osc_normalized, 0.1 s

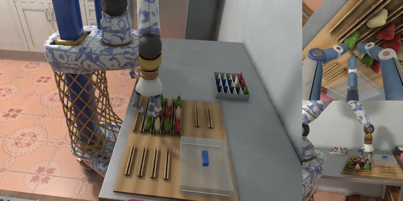R 268 -385 89, 0 -1 -100, 94 34 0, 21, tips 0 -18 147, 16 9 147, -16 9 147. Base. Camera 354 -1044 629, -10 80 -60, 99 13 2

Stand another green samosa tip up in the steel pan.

[-0.001, 0.000, -0.014, 0.000, 0.000, 0.000, 0.71, 0.000, 0.000, 0.000, 0.000, 0.000, 0.000, 0.000, 0.000, 0.000, 0.000, 0.000, 0.000]
